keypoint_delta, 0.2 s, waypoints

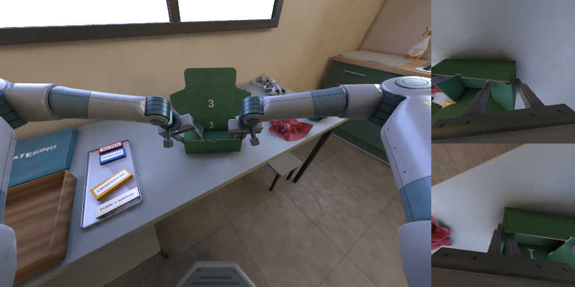R 111 460 525, -2 88 48, -100 1 -6, 9. L -113 439 507, 23 84 49, -95 30 -7, 71. Base. Head 0 43. Camera 499, 0 68 73, 100 0 0

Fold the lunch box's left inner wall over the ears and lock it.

R500510500491500499509500500 L500503501507500500498501499 B500500500
